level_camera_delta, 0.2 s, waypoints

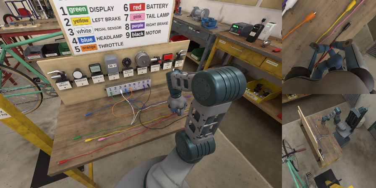R 238 611 471, 27 96 -3, 34 -13 -93, 2, tips 0 -10 157, 25 0 158, 0 10 157, 23 0 98. Base. Head -27 43. Camera 671, 0 69 73, 100 0 0

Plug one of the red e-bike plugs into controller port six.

R480470510503488497498t500504498i494500498m500491495r500500501 B500500500 E501500
